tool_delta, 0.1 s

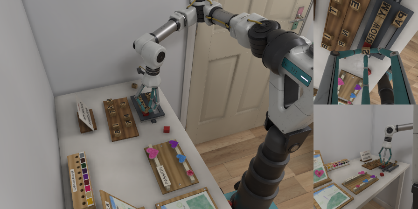R -38 825 910, -10 99 -3, 96 11 24, 22, tips 0 -21 199, 18 10 200, -9 6 200. Base. Camera 892, 0 66 75, 100 0 0

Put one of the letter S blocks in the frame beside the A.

R569525497503499532485t500506498i492490497m500499500 B500500500
